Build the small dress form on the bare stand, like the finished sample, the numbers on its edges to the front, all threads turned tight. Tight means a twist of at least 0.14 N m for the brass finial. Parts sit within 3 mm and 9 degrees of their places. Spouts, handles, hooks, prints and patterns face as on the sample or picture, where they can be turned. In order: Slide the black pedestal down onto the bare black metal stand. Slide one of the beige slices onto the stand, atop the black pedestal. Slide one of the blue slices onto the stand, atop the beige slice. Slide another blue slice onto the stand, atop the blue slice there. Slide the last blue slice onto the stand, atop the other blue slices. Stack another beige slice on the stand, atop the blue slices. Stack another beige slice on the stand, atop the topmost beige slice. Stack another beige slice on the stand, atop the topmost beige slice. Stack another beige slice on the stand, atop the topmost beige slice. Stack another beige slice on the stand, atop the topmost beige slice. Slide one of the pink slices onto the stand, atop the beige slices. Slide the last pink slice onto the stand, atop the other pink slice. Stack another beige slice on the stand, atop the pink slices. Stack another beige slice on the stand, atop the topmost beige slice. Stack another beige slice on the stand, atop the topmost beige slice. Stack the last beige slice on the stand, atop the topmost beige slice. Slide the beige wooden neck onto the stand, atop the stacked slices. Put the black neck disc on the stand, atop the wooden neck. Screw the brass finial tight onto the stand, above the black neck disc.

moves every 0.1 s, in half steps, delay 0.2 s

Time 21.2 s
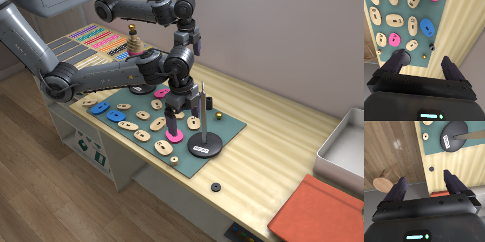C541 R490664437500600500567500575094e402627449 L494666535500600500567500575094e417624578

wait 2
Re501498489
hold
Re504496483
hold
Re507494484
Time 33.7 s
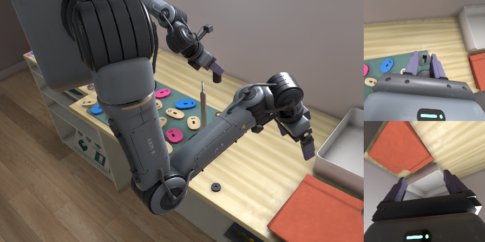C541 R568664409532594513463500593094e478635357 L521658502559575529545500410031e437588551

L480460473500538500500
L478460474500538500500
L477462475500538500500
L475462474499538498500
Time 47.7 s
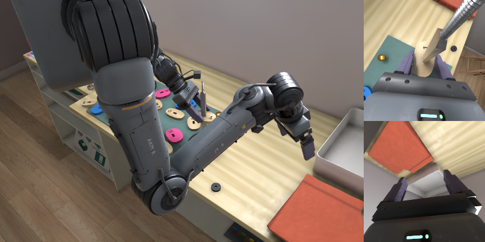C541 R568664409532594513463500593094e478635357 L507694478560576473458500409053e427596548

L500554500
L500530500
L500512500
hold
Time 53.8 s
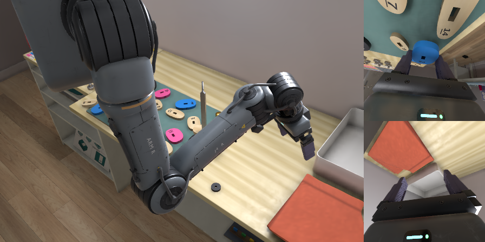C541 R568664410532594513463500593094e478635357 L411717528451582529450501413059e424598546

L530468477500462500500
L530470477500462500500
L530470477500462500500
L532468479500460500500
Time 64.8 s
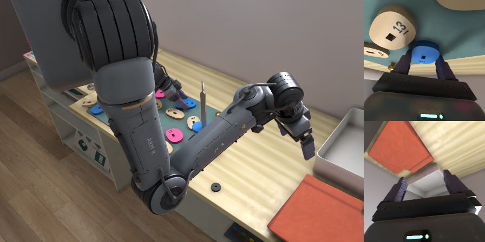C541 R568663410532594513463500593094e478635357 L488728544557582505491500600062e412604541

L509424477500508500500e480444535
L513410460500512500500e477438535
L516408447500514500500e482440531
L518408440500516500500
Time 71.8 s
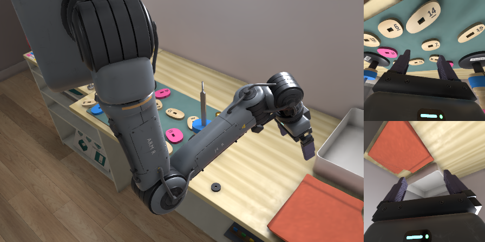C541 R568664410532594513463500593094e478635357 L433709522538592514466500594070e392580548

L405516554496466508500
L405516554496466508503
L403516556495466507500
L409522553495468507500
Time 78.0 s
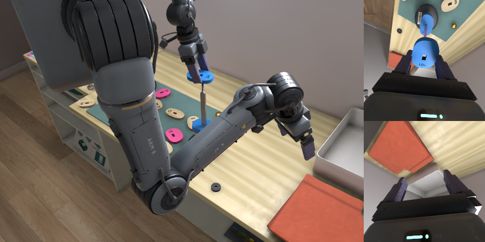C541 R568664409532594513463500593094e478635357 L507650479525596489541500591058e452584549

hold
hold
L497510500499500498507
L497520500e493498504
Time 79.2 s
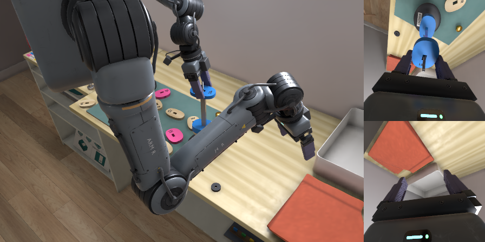C541 R568663409532594513463500593094e478635357 L508666478525596488541500591059e451587548

L500520500494500487500
L499506498488500473500
L499496498486500468500
L500496497484500466500
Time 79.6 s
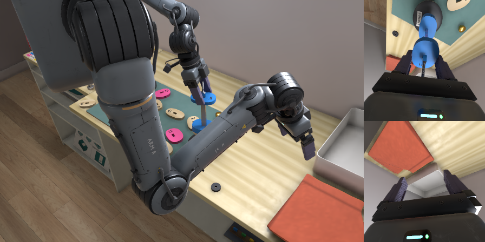C541 R568663409532594513463500593094e478635357 L508671478531594486541500591059e445591548

L500494500484500469500
L500494500487500472500
L500500500494500487500
L500508500501498502500
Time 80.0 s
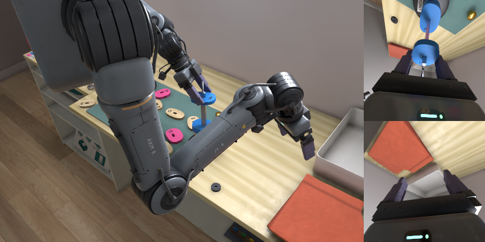C541 R568663409532594513463500593094e478635357 L508671478552582476542500591059e426588552

L498532501504500507500
L500556500502500506500
L499580498
L499592498e513538476
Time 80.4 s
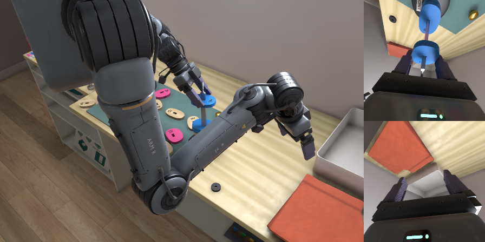C541 R568663410532594513463500593094e478635357 L508675478553581476541500591059e424590551

L499590498e515538474
L500578500e513536476
L503502500500500500500
hold
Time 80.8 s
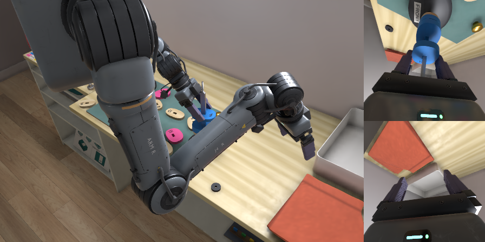C541 R568663409532594513463500593094e478635357 L508689478553581476541500591059e426597547

R500500500
hold
hold
L502498499495500491500
L502496499491500484500
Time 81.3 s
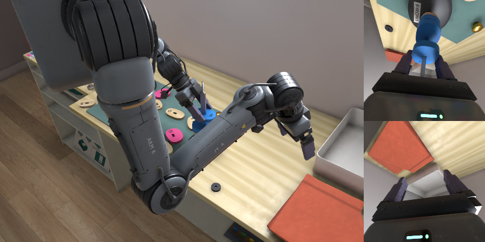C541 R568663410532594513463500593094e478635357 L508690478553581476541500591059e426597547

L502502499497500490500
L502514499503500503500
L502538499
L502554499
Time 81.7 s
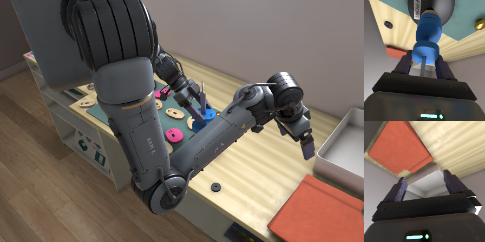C541 R568663410532594513463500593094e478635357 L508690478558577473541500591059e424597547

L500546497
L502528499
L500514500
hold
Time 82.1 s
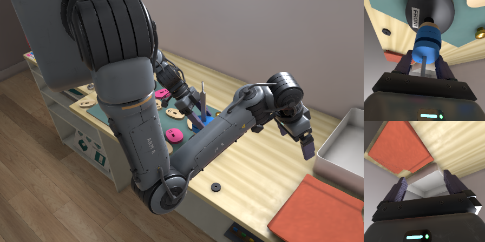C541 R568663410532594513463500593094e478635357 L508699478557578474541500591059e426602543

hold
L500504500500500500510
L500504500500500500508
hold
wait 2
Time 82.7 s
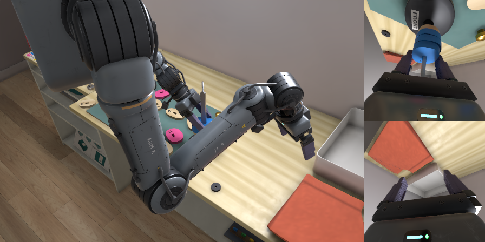C541 R568663410532594513463500593094e478635357 L508701478557578474541500591059e426603543

L500500500
L497500503
L485492507
L470486515
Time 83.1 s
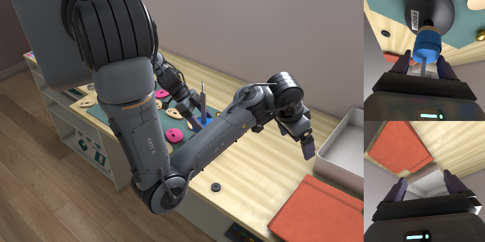C541 R568663410532594513463500593094e478635357 L508701478557578474541500591067e426603543

L454480523501504502500
L448480531500510500500
L462494535500520500500
L482510534498530501500
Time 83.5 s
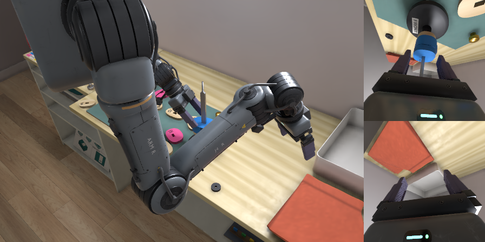C541 R568663409532594513463500593094e478635357 L500697481556579473543500590067e421599546

L497518534498536501500e520478514
L500524534500538500500
L500526534500538500500
L500526531501538502500
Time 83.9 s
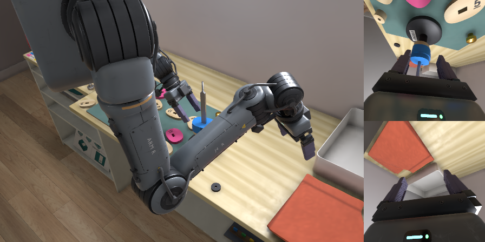C541 R568663410532594513463500593094e478635357 L496700489548579461563500578067e420592550

L501526533501538502500
L501526533500538500500
L500526534500538500500
L500528534501538502500
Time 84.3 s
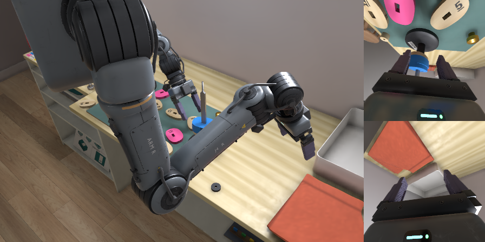C541 R568663410532594513463500593094e478635357 L497706496535579449583500556067e427591550

L500528534501538502500
L499530533501538502500
L499536533501534502500
L500542528500530500500
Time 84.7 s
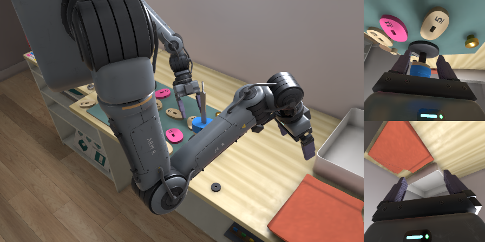C541 R568663410532594513463500593094e478635357 L496712504518579442595500530067e438593548

L500542518500522500500
L501538510503512500500
L500524506503504500500
hold
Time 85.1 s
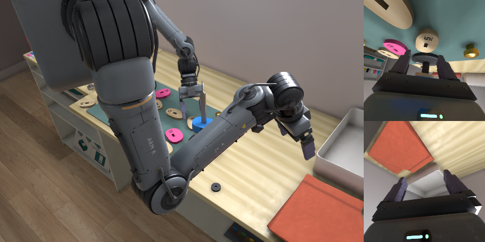C541 R568663409532594513463500593094e478635357 L496720509506579439599500511067e451598541

L500500503500500500500
hold
hold
L500512497
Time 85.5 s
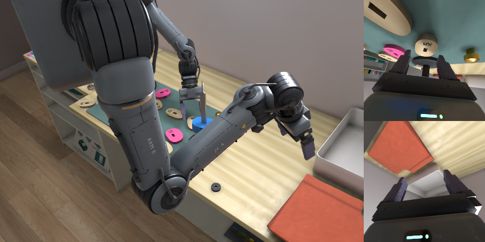C541 R568663410532594513463500593094e478635357 L496722510506579439600500510067e453600539

L502522499
L500524497
L500520500
L498512501
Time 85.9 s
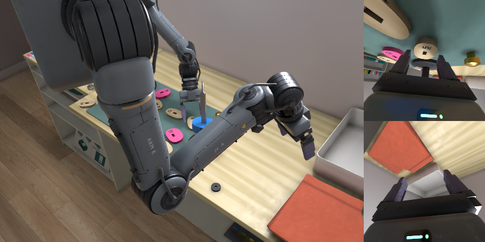C541 R568663410532594513463500593094e478635357 L496725510506579439600500510067e454602537

L500504500
hold
L500500500500500500460
L500500500500500500460
L500500500500500500460
hold
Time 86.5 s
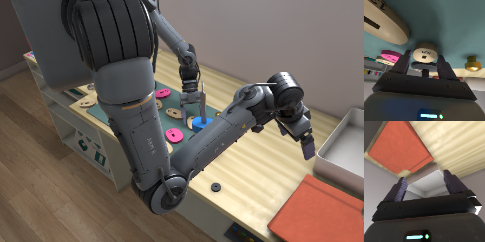C541 R568663410532594513463500593094e478635357 L496728509506579439600500510067e455605534

L500500500500500500460
L500500500500500500490
L500498500500500500490
L500484500500500500490
L500466500500502500500
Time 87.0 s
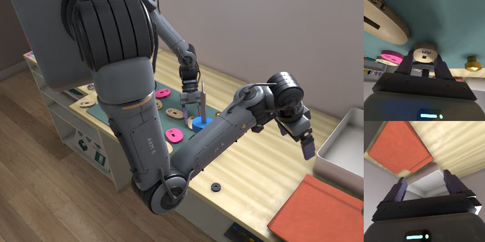C541 R568663410532594513463500593094e478635357 L496728509506579439600500510053e455605534

L499444498500512500500
L499430490500524500500
L502434487500532500500e526446525
L501444486498536501500
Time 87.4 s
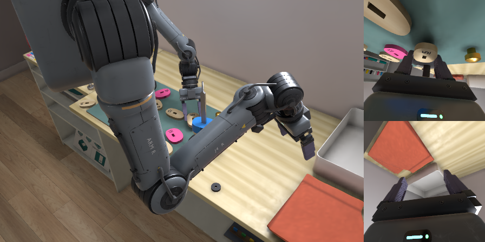C541 R568663410532594513463500593094e478635357 L496722509505580440600500508053e453599540

L500450484498538501500
L498452486498538501500
L500452487500538500500
L501450486500538500500
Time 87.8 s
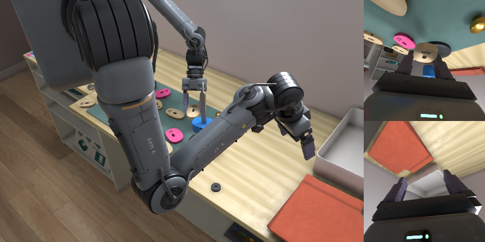C541 R568663410532594513463500593094e478635357 L496707506488580441598500480053e460589543

L500450487500538503500
L501452489500538503500
L502452487500538500500
L502450487500538500500
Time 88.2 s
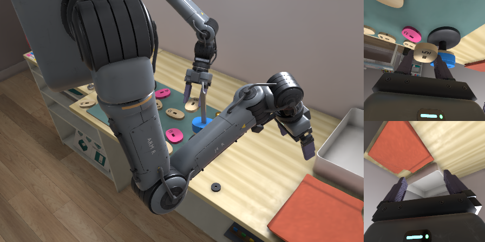C541 R568663410532594513463500593094e478635357 L496696503471579447588500453053e469581542

L501452489500538500500e534472484
L502452490500538500500
L501450489498538501500
L504450489498536501500
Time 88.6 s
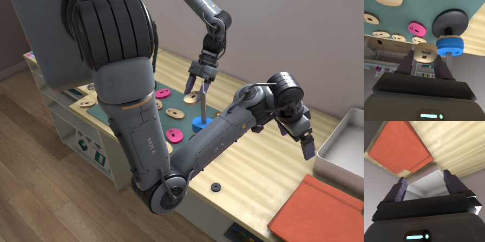C541 R568663410532594513463500593094e478635357 L497686501457580457571500429053e477573539

L504452489500536500500
L502452490501538502500
L502452490501538502500
L505452490498538501500
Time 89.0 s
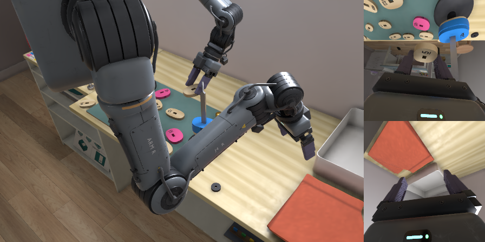C541 R568663410532594513463500593094e478635357 L497675499447580471548500412053e484565535

L505450490498538501500e536454465
L505450490500538500500e534448463
L505452490500538500500
L505454490500536500500
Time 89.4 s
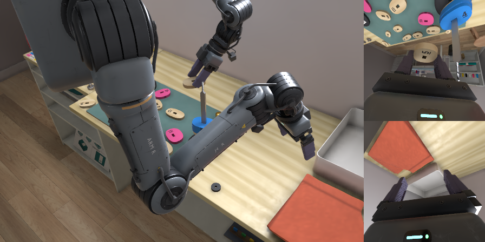C541 R568663410532594513463500593094e478635357 L498664497440579487521500402053e492556528

L507454489501536502500
L508456485501536502500
L511464475500534500500e524462448
L514474467500532500500e526466441
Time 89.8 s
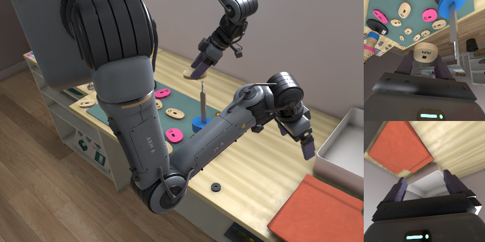C541 R568663410532594513463500593094e478634357 L499654494439579505492500400053e497546520

L517486455498528501500e527484436
L520498444498524501500e527492427
L517506446500518500500e523490428
L513506460500512500500e516494445
